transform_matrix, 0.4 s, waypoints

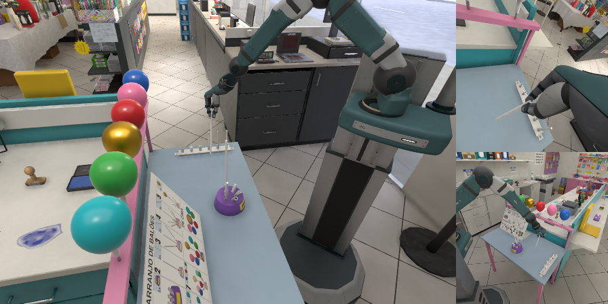R 218 -592 159, 22 10 -97, -11 -99 -13, 0, tips 15 37 125, 16 56 126, 7 44 68. Base. Camera 978 -18 673, -67 -43 -60, -55 83 3
matrix: 0.968 -0.110 0.224 0.218 -0.136 -0.986 0.102 -0.592 0.209 -0.129 -0.969 0.159; gripper: 0.000; thumb: 0.015 0.037 0.125; index: 0.016 0.056 0.126; middle: 0.007 0.044 0.068
base: 0.000 0.000 0.000

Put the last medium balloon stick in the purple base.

matrix: 0.917 -0.212 0.338 0.267 -0.289 -0.937 0.196 -0.487 0.275 -0.277 -0.921 0.146; thumb: 0.016 0.043 0.123; index: 0.017 0.050 0.124; middle: 0.007 0.044 0.069
